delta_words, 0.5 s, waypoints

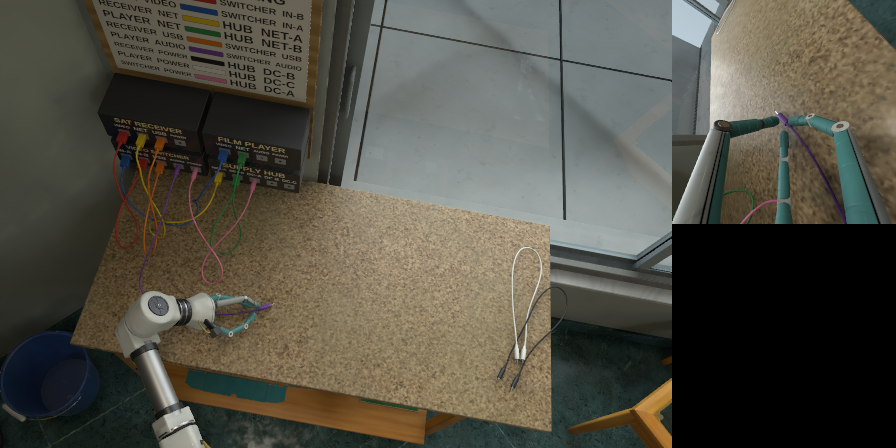R -94 1383 434, 69 67 27, -62 74 -25, 17, tips 0 -15 199, 13 8 200, -13 7 199. Base. Camera 1419, 8 89 44, 100 -8 0

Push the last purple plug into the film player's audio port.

R right 11 down 22 away 9 tipaway 0 close 1t500501500i501500500m500500500
